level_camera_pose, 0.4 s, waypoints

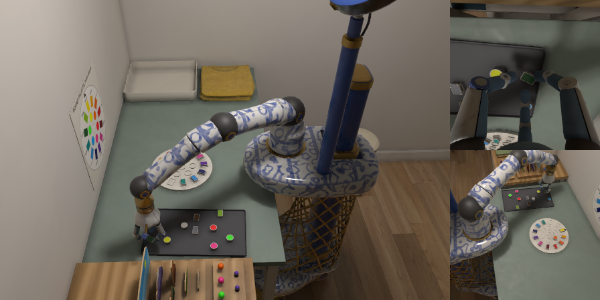R -268 1217 887, 0 100 -1, -89 1 45, 34, tips 0 -25 146, 22 13 147, -21 13 146. Base. Camera 1262, 0 67 74, 100 0 0
R433804472500600499411501545034t500500500i500500500m500500500 B500500500

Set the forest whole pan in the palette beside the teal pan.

R432807473500600499411501545035t500499500
